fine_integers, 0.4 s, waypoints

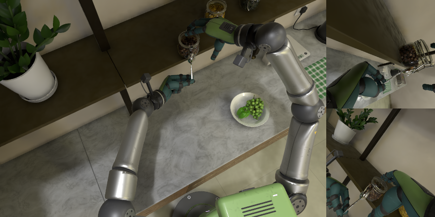R 584 -91 1595, 38 26 -89, 76 46 46, 96, tips 15 -12 123, 21 105 124, 4 106 125, -12 107 122, -27 101 104. L 551 -48 1457, -19 -98 -5, -87 14 46, 0, tips 15 -39 124, 24 -52 126, 5 -53 124, -10 -43 56, -22 -42 51. Camera 148 189 2173, 42 -12 -90, -38 -93 -5
58410,-9137,159504,14028,24965,6244,9600,1505,-1216,12297,2103,10532,12431,365,10622,12548,-1238,10685,12159,-2717,10102,10399,55084,-4756,145679,13375,-9922,6875,0,1470,-3925,12443,2359,-5159,12577,495,-5328,12364,-982,-4325,5562,-2205,-4152,5099

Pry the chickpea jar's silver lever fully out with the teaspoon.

57387,-9672,159028,13973,24978,6246,9600,1509,-1219,12337,2095,10551,12463,371,10642,12545,-1230,10613,12163,-2809,10361,10254,55059,-4729,145670,13377,-9936,6882,27,1799,-5629,11829,2277,-4537,12373,497,-4342,11828,-991,-4343,5531,-2147,-4088,5113
